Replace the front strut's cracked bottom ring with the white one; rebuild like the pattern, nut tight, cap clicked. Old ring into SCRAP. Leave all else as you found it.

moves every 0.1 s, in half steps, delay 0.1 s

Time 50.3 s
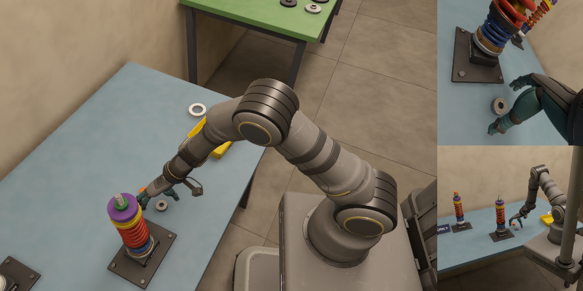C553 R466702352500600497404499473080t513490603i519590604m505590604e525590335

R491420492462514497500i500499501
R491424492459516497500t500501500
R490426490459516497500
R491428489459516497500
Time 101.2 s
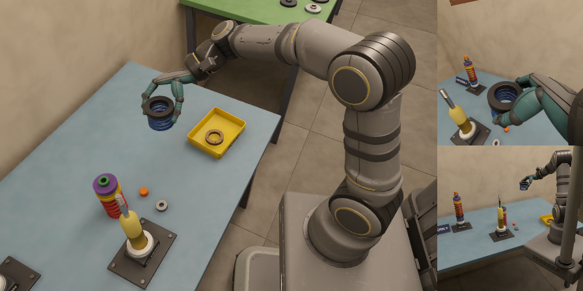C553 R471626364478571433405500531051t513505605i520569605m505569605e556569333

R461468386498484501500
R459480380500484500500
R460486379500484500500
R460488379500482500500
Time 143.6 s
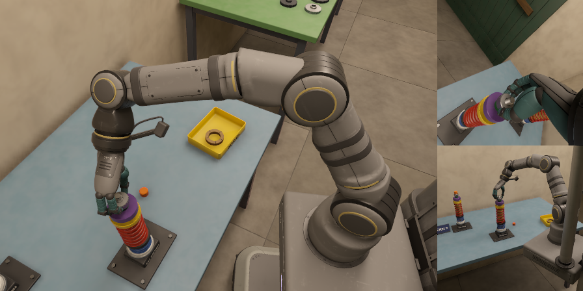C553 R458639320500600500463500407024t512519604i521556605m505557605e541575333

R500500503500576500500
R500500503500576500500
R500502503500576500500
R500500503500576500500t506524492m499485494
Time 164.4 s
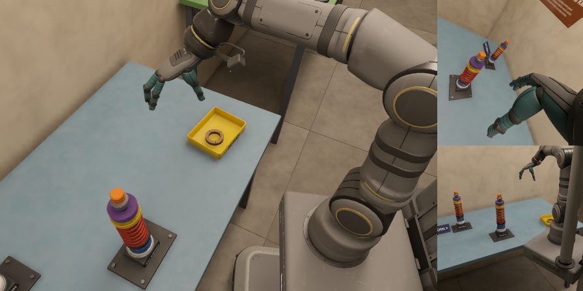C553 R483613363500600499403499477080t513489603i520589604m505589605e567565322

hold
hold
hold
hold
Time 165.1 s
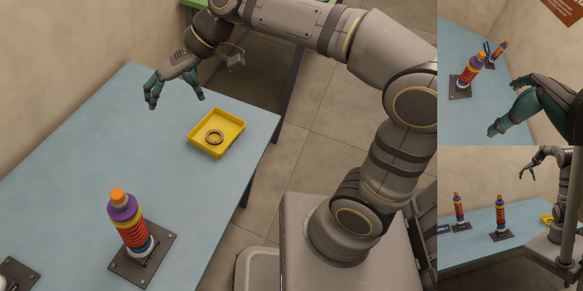C553 R483613363500600499403500477080t513489603i520589604m505589605e568565322

hold
hold
hold
hold
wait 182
done
